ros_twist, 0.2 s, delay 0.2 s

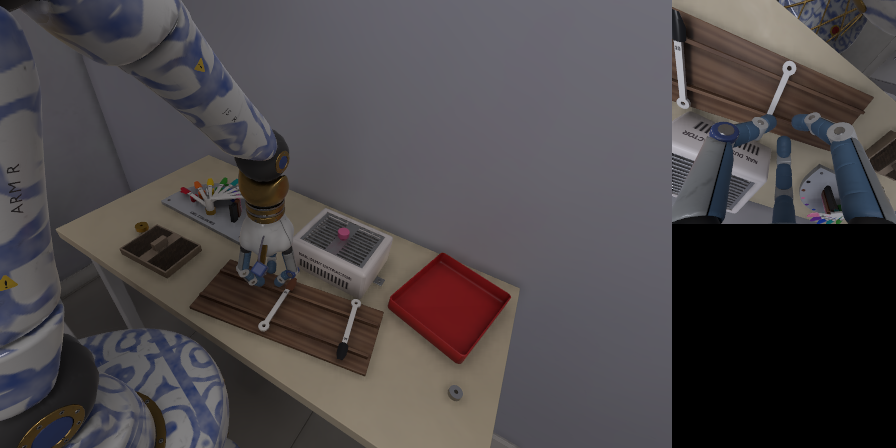R 381 97 843, 1 0 -100, -32 95 0, 22, tips 0 -19 147, 16 10 147, -17 9 147. Base. Camera 150 -260 1323, 57 52 -64, 72 -69 9

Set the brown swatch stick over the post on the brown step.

twist: {linear: {x: 0.003, y: -0.003, z: -0.063}, angular: {x: -0.03, y: 0.00, z: 0.11}}
gripper: {position: 0.022}
thumb: {thumb_x: 0.000, thumb_y: 0.000, thumb_z: 0.000}
index: {index_x: 0.000, index_y: 0.000, index_z: 0.000}
middle: {middle_x: 0.000, middle_y: 0.000, middle_z: 0.000}
cmd_vel: {linear: {x: 0.000, y: 0.000}, angular: {z: 0.00}}
